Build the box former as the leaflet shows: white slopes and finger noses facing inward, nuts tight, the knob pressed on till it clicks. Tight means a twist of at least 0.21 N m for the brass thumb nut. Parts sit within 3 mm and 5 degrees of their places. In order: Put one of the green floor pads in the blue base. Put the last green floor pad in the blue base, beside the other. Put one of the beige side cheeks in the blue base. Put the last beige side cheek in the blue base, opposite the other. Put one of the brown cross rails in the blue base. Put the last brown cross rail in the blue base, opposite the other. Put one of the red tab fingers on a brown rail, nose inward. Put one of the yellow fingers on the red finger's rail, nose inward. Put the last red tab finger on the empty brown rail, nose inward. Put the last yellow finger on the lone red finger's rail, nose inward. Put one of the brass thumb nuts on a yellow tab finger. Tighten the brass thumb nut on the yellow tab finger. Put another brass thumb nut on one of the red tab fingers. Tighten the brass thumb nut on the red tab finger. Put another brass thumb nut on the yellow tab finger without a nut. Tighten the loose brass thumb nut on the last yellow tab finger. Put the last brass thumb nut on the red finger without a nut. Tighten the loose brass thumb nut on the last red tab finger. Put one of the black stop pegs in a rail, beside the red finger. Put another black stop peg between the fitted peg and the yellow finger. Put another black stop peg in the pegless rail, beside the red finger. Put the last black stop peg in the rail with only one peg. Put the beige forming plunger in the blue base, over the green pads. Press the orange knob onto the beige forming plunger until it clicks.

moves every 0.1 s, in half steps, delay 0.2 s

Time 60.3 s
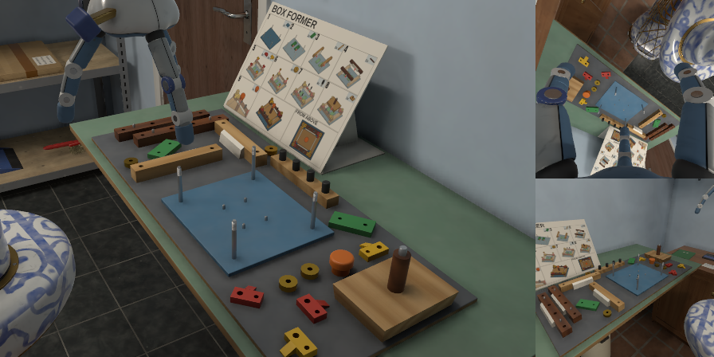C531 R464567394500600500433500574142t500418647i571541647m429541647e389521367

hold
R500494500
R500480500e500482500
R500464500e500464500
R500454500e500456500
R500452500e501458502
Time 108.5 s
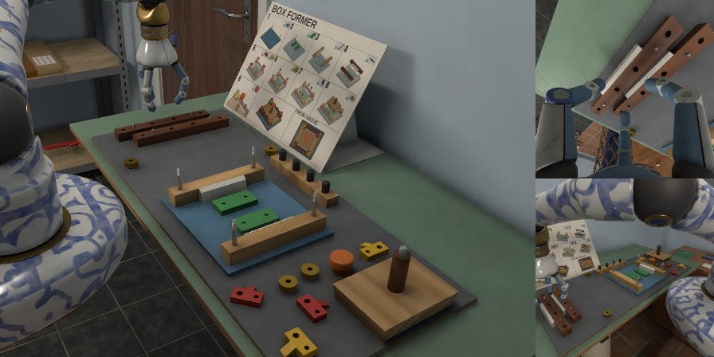C531 R437635557500600499564499423063t500461647i534520646m466520647e392558491

hold
hold
hold
hold
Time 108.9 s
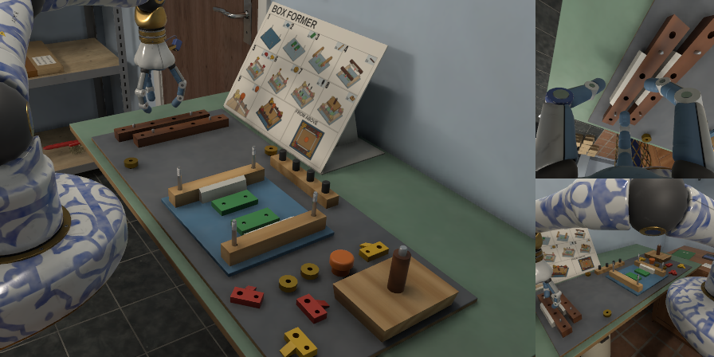C531 R435638560500600500555500416063t500461647i534520646m466520647e393561492

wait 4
Rt500507500i493496500m506496500
hold
Rt500506500
hold
Rm501500500
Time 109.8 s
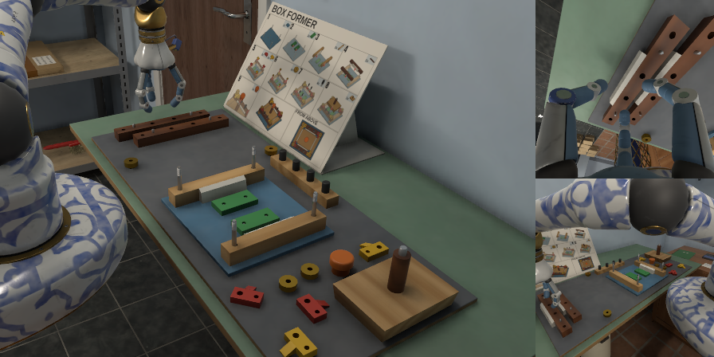C531 R435638560500600500555500417051t500466647i529517646m471517647e392561492

hold
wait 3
R504512500
R506524501
R504528500
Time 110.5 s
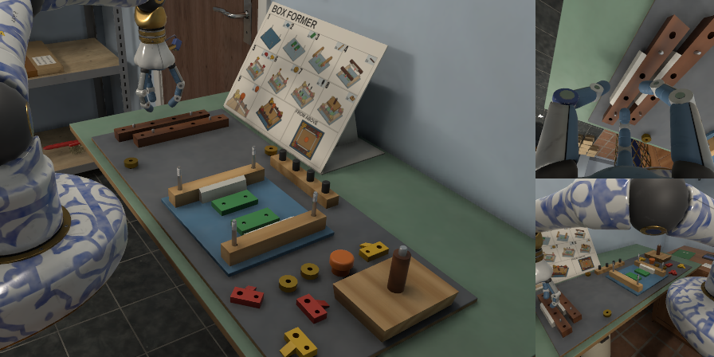C531 R435638560500600500555500417048t500468647i527516646m472516646e392561492

R502528500
R500524500
R498520498e492514501
R489510493
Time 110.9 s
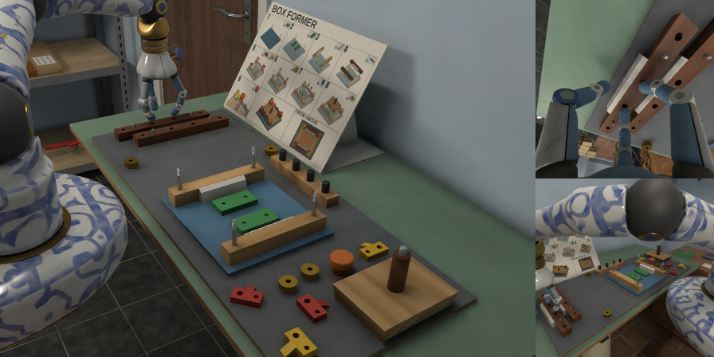C531 R436644560500600500555500417048t500468647i527516646m472516646e393563493

R477504488i501501501
R471504485
R467504483i496502501m496500501
R465506483m494499502
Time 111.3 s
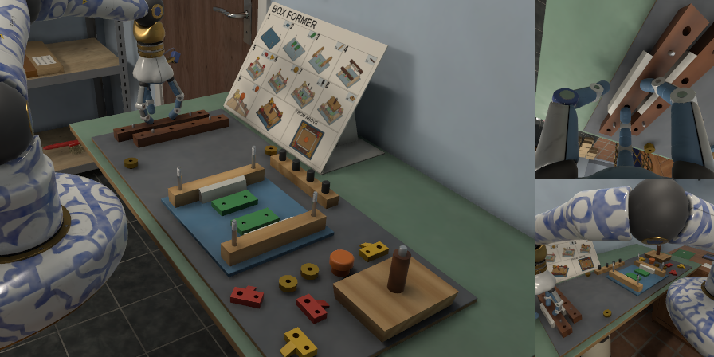C531 R434645558501600500555500417049t500468647i531516647m475516646e390564492

R465506483m491499503
R467506483m490499503
R471504485m488499503
R479490490m486500502
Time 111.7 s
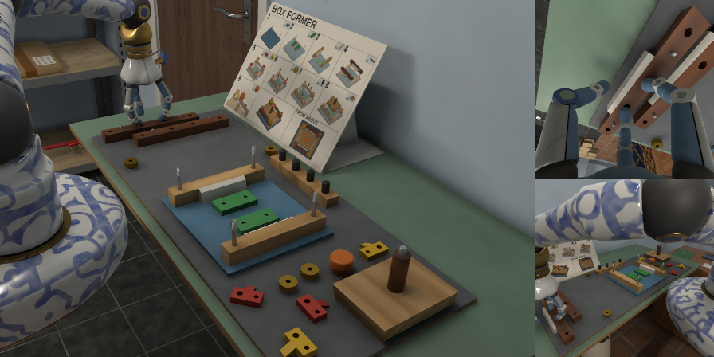C531 R427645555501600501555500417049t500468647i531517648m474515646e382561489

R490474495m498502500
R498464498e496488496
R500464500m507502498
R500478502m504500499
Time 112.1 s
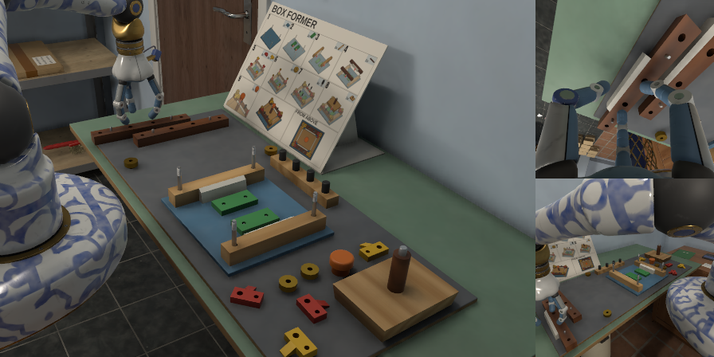C531 R424642554500600500555500417052t500468647i527518648m467516648e381558488

hold
hold
hold
hold
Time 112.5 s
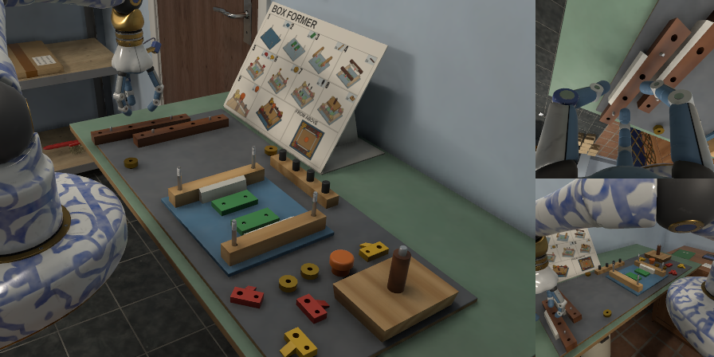C531 R424638554500600500555500417048t500468647i527517648m472516646e380557487

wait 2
R497494490500502500500t500496500i505501499m496502500
R492492479500504500500
R487500467500506500500i504501499
R483512460500508500500
R488520471
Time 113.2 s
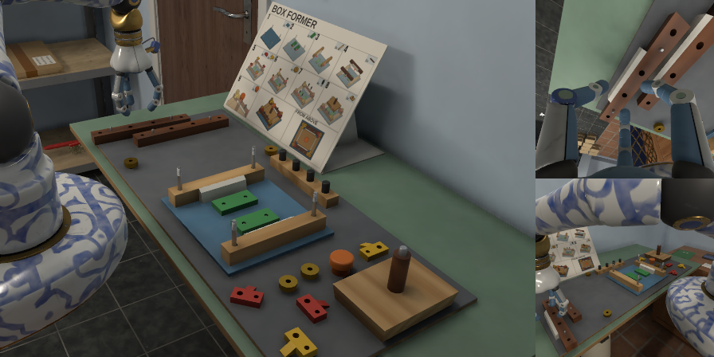C531 R423637552500600500554500416054t500465647i530518647m470518647e379555486

R495520486498502500500
R499512494
R500504498
hold
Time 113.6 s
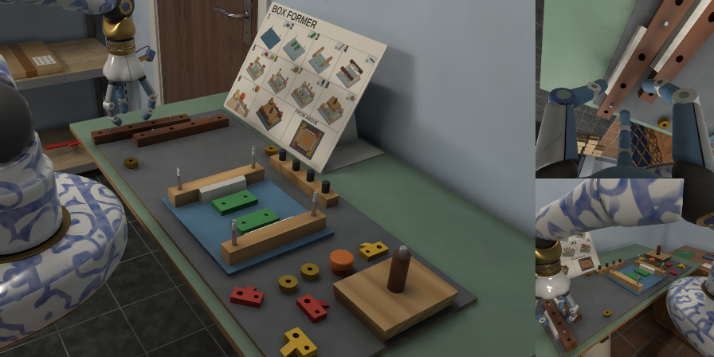C531 R421640546500600500551500414057t500464647i532518646m468518647e374554483

hold
hold
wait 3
R500516500
R500532502
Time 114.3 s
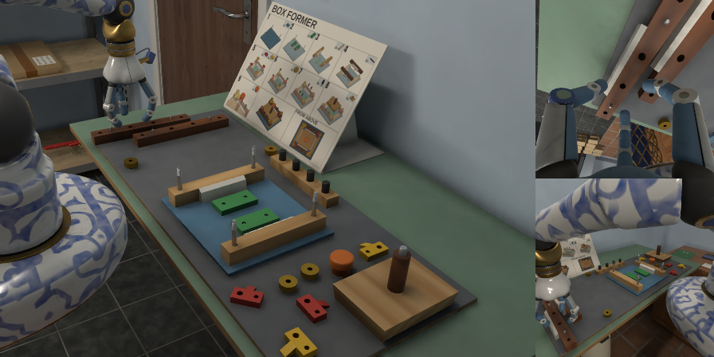C531 R421641546500600500551500414057t500464647i532519646m468518647e374554483

R500536502
R500532500e497522506
R500520498
hold
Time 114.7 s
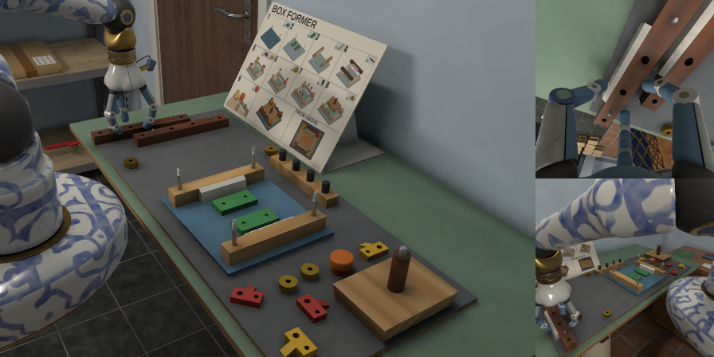C531 R421647546500600500551500414057t500464647i532519646m468518647e374558485

R500500500
hold
Rt500510500i498498500m502499500
hold
Ri498498500
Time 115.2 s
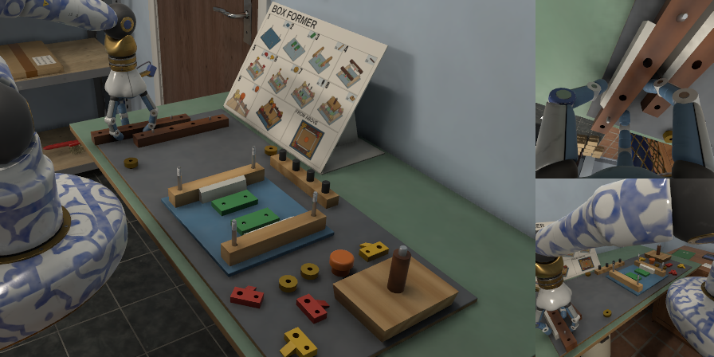C531 R421649546500600500551500414056t500465647i532519646m468518647e374559485

Rt500511498i496497500m503497500
Rt500515496i494494500m504495500
Rt500518494i493492499m505492499
Rt500520492i493490498m506490498
Rt500521491i493487497m506487497
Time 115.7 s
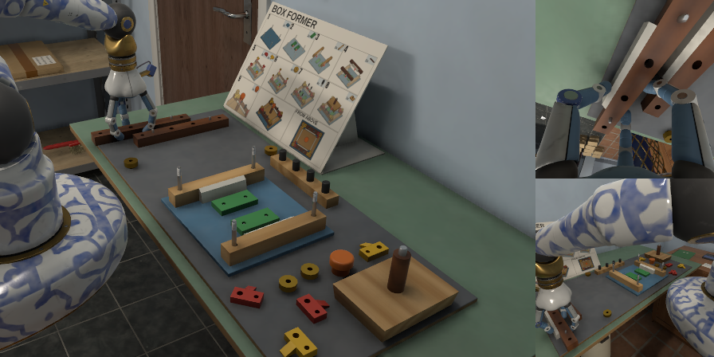C531 R421649546500600500551500414051t500471648i529520648m470520647e374559485

Ri495486496m507485496
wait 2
R500480500
R502458496500502500500
R510438481500510500500
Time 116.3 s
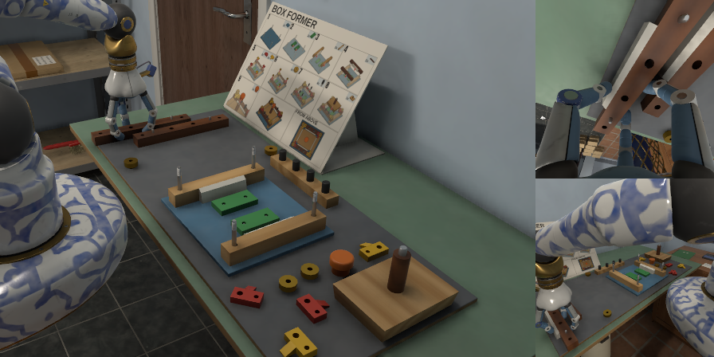C531 R421649546500600500551500414050t500471647i529519647m470519647e374559485

R519430464500518500500
R531444440500528500500e486460475
R539466425500536500500
R543478417498540498500
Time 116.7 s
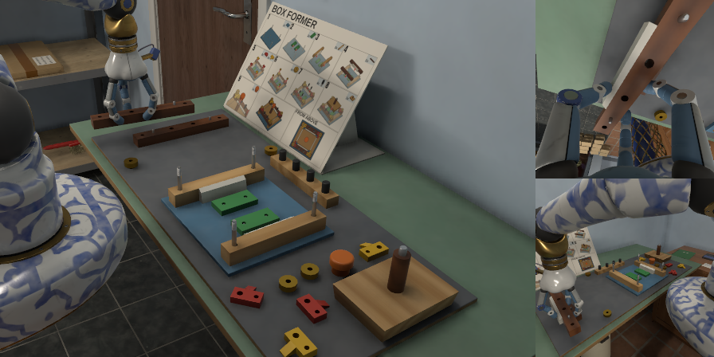C531 R425635538500600501539500408050t500471647i529519647m470519647e373549480

R546480414498542498500
R546482414498542498500e495480486
R546482414498542498500e497486488
R545482416498542498500e501486490
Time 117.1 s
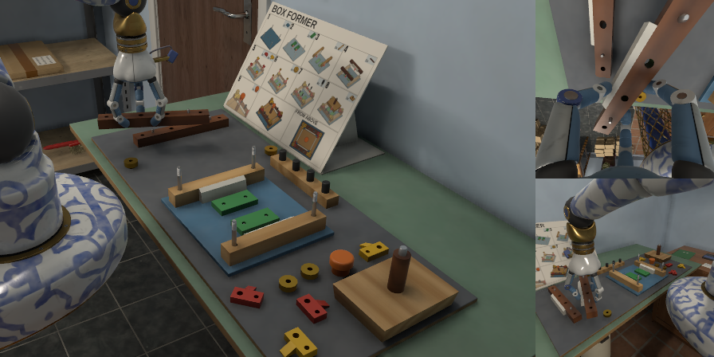C531 R435630520501600501509501400050t500471647i529519647m470519647e371542476

R548482414498542500500e507484493
R546482414498542500500e508486497
R546482414498542498500e510488499
R546482414498542498500e514490501
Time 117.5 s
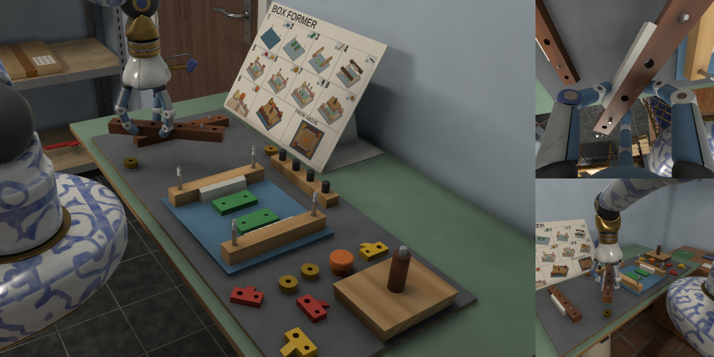C531 R444627504501600500482501402050t500471647i529519647m470519647e372540474

R546482414500542498500e520492504
R546484414500542498500
R546486414498542498500
R548490414498542498500
